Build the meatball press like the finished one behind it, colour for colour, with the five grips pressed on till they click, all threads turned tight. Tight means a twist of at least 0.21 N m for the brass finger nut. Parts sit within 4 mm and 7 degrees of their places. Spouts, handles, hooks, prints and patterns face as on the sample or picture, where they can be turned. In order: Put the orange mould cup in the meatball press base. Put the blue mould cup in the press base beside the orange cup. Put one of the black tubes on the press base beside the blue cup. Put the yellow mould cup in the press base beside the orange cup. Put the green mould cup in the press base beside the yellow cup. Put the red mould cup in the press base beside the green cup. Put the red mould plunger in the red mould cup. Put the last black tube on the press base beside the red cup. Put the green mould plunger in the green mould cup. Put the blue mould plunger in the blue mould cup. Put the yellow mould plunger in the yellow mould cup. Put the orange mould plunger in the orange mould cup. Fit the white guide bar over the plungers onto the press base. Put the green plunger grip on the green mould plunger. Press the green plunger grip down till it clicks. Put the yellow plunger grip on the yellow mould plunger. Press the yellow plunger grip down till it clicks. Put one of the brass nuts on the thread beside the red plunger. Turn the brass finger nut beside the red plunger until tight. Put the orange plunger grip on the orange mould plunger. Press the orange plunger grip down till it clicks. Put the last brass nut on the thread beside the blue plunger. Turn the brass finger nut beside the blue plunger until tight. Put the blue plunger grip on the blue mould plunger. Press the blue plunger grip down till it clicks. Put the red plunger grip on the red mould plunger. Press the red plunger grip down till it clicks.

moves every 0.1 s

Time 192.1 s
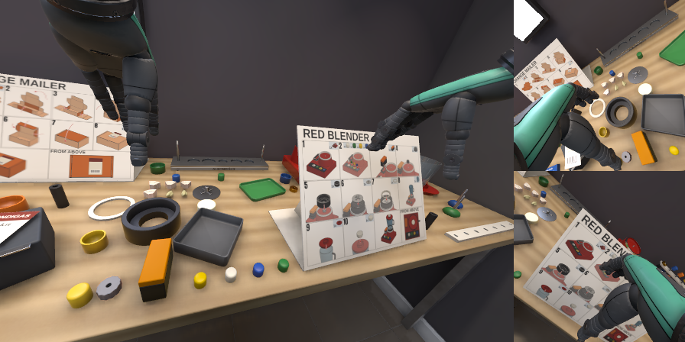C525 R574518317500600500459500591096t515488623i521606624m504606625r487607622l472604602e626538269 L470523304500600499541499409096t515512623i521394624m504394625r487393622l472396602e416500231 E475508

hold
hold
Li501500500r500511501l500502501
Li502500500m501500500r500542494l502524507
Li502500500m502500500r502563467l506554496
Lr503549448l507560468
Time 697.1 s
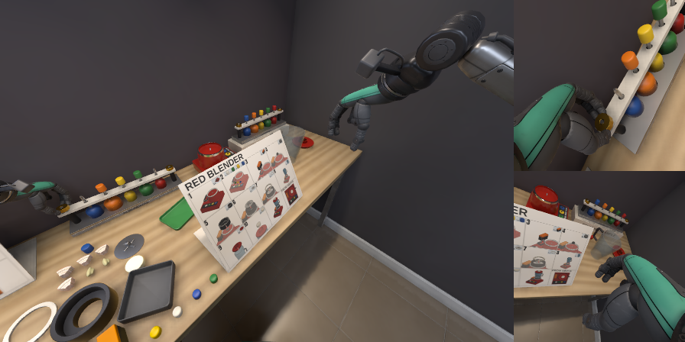C539 R561552344500600500474500597063t515507625i524585625m506585625r490540566l478539559e622540266 L339618340501600500509500400022t515472624i523434625m506436625r490458556l478459551e384562245 E500536

L502498500501524501500
L502498500500514501500t500493498i500504499m500503499
L502498500500506500500t501500500i499500500m499500500r500501500
L501498500500498500500t501501500i499499500m500499500
L501498499500492500500t501501500i499498500m500498500
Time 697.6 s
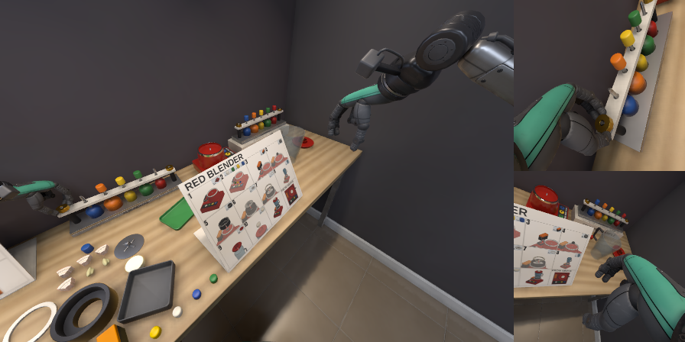C539 R561552344500600500474500597063t515507625i524585625m506585625r490540566l478539559e622540266 L339617340500600501494501400026t515475624i523434625m506435625r490458556l478459551e386563251 E500536

L500498498499483500500t501501500i500497500m501497500
L500498499499474500500t501501500i500496500m500497500
L500499500500467500500t500503500m500497500
L501499500500465500500m500496500r500500502l500501501
L501499500500465500500i500499500r500501504l501502505
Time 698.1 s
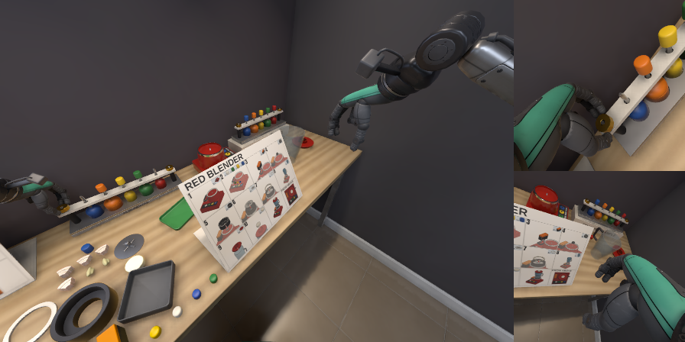C539 R561552344500600500474500597063t515507625i524585625m506585625r490540566l478539559e622540266 L339617340500600500541500409034t515478624i523429625m507429625r490458557l478459551e382560241 E500536

L500499500500468500500i501499500m500498500r500501503l500501504
L500500500500470499500t500501500i501499500m500499500r500501506
L500500500500471499500i500499500l500500503
L500500501500472500500r500501504
L500499500500472500500r500500502l500500503
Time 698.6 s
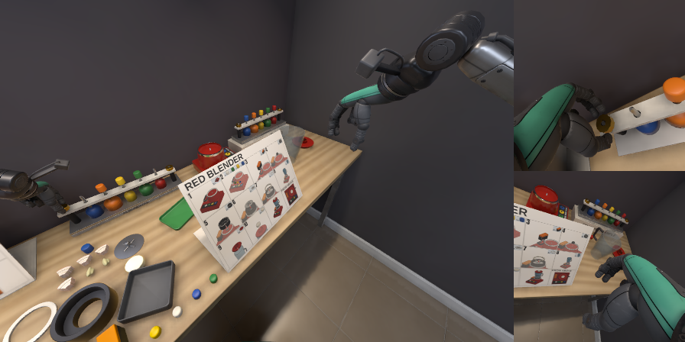C539 R561552344500600500474500597063t515507625i524585625m506585625r490540566l478539559e622540266 L339617340500600500580500440036t515479624i523428625m507428625r490460564l478460557e382561243 E500536

L501500500500472500500r500500502l501500502
L500500500500471500500
L500500501500470500500l501500501
L500500500500470500500
L501500500499470500500
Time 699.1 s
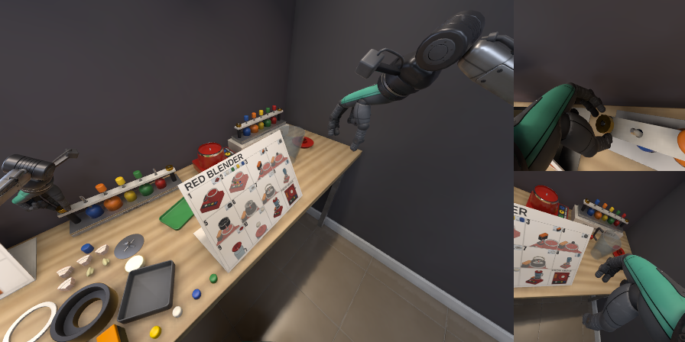C539 R561552344500600500474500597063t515507625i524585625m506585625r490540566l478539559e622540266 L339617340500600501599500487036t515479624i523428625m507428625r490460566l479460559e388566253 E500536

L500501500499469499500
L501501500499472499500
L501502500500478500500
L501502500500486501500
L500501500500493500500
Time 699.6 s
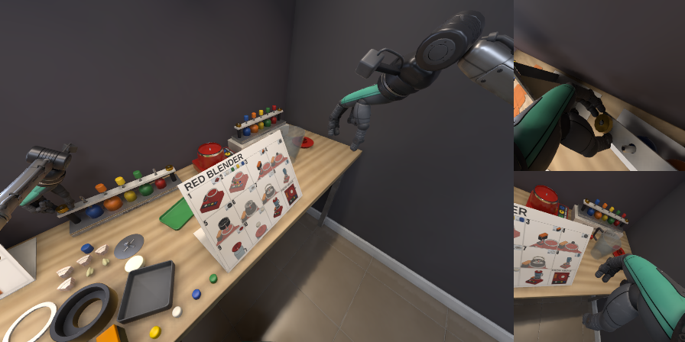C539 R561552344500600500474500597063t515507625i524585625m506585625r490540566l478539559e622540266 L339617340500600501597500524036t515479624i523428625m507428625r490460566l479460559e396566266 E500536

L500500499
hold
hold
Lt500498500i500502500m500502500
Lt500496500i500504500m500505500
hold
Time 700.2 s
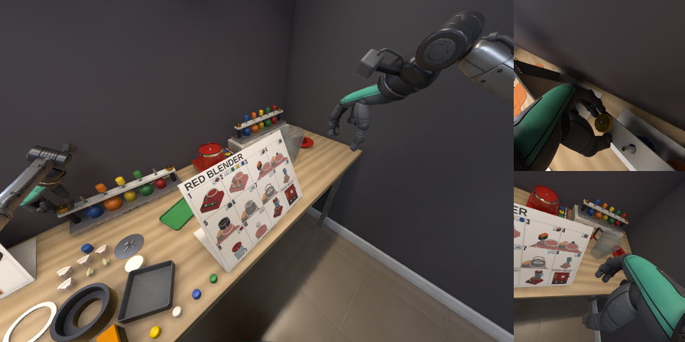C539 R561552344500600500474500597063t515507625i524585625m506585625r490540566l478539559e622540266 L339617340500600500597500525032t515477624i523430625m507430625r490460566l479460559e396566267 E500536

Lt500497500i500504500m500505500
Lt500497500i500504500m500504500
Lt500497500
Lt500499500i501500500m500501500
Lt500492498i500503499m500504498r500500498l500500499
Lt501486496i499506498m499507497r500500497l500500497
Lt501484496i499507498m499508497
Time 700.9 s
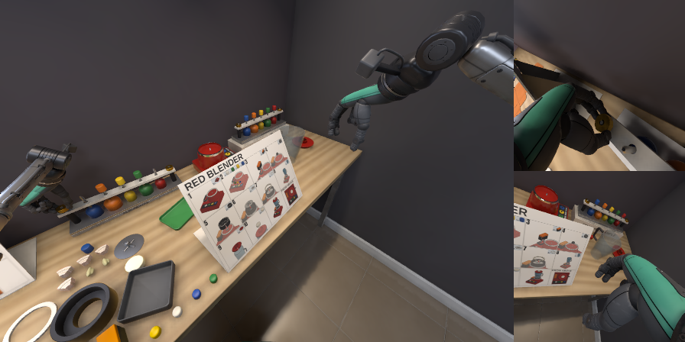C539 R561552344500600500474500597063t515507625i524585625m506585625r490540566l478539559e622540266 L339617340500600500597499525024t515473624i524434625m506434625r490460564l479460558e396566267 E500536

L500499500500501500500i499507498m499509497r500500497l501499498
L500499500500506501500m500509497r500500497l501499498
L499499500500513501500l501499498
L499498500500521500500t501485496r500500497l500500498e484500475
L499498500500527500500
